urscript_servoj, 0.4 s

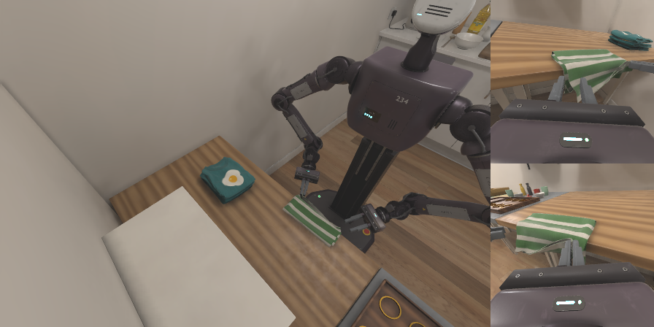R joints 24 49 -117 101 71 -3 41, 340 -108 810, 85 48 -20, 49 -87 0, 2. L joints 16 51 -111 100 72 3 45, 320 126 804, 86 -47 -19, -46 -88 7, 30. Torso joints 765. Base. Camera 931 190 1725, -42 -51 -75, -75 66 -3
servoj([0.4156, 0.8574, -2.0346, 1.7715, 1.2420, -0.0480, 0.7176]) # right
rq_move(249) # right
servoj([0.2850, 0.8913, -1.9412, 1.7465, 1.2546, 0.0475, 0.7821]) # left
rq_move(185) # left
set_torso([0.765])
set_base([0.000, 0.000, 0.0000])

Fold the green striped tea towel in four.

rq_move(255) # right
set_base([0.000, 0.000, -0.0002])
